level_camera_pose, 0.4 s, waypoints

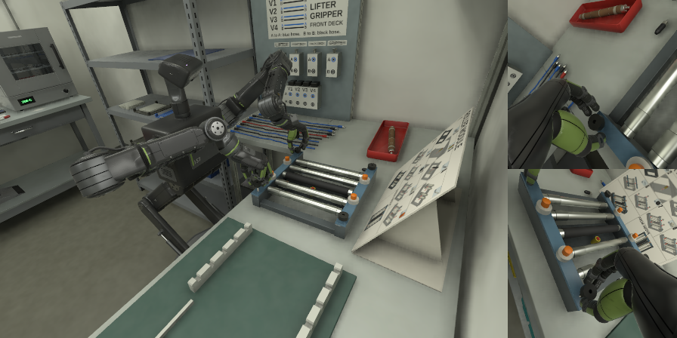R -40 464 673, 0 100 -1, 100 0 3, 18, tips 15 29 124, 23 62 125, 6 62 126, -10 43 56, -22 42 51. L 119 476 894, 0 100 1, -83 0 -56, 34, tips 15 -22 124, 24 -71 126, 6 -71 125, -10 -40 66, -21 -39 59. Base. Camera 552, -6 52 85, 99 11 0
R490616418500600499600500503018t500500500i500500500m500500500r500500500l500500500 L530619473500600501417500444034t500500500i500500500m500500500r500500500l500500500 B500500500

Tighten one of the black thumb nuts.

R490616418500600499600500503003t501514496i499494498m500493497
